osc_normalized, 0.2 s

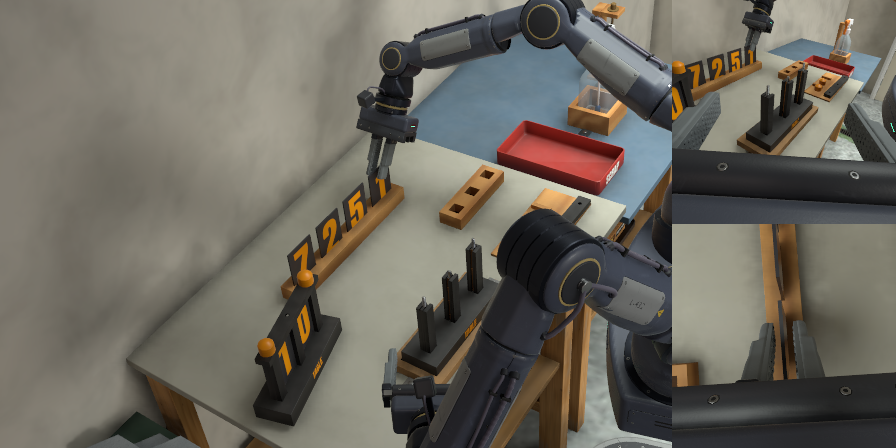R 673 -208 99, 13 51 -85, 97 -26 0, 15. L 373 333 240, 29 -95 -12, -96 -29 0, 110. Base. Camera 56 1143 1259, 36 -67 -65, -92 -37 -13

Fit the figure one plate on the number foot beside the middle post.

[0.000, 0.000, 0.000, 0.000, 0.000, 0.000, 1.00, 0.000, 0.000, 0.000, 0.000, 0.000, 0.000, -1.00, 0.000, 0.000, 0.000]
